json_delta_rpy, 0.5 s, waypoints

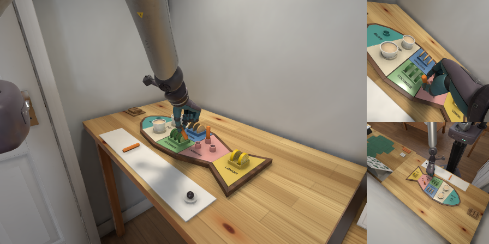R 566 14 106, -4 12 -99, 96 28 -1, 3, tips 15 34 124, 16 59 125, 7 44 68, -10 41 61, -21 40 55. Base. Camera 165 -492 413, 57 71 -40, 77 -64 -2

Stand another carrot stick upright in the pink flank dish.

{"arm": {"position": {"x": 44.4, "y": -31.3, "z": 6.2}, "rotation": {"roll": 17.8, "pitch": 5.3, "yaw": -15.4}, "grip": 0.00, "thumb": {"thumb_x": 0.1, "thumb_y": 4.6, "thumb_z": -1.2}, "index": {"index_x": 0.7, "index_y": -4.4, "index_z": -1.3}, "middle": {"middle_x": -0.1, "middle_y": -0.1, "middle_z": 0.4}, "ring": {"ring_x": -0.1, "ring_y": 0.2, "ring_z": 0.0}, "little": {"little_x": 0.3, "little_y": 0.0, "little_z": -0.1}}}
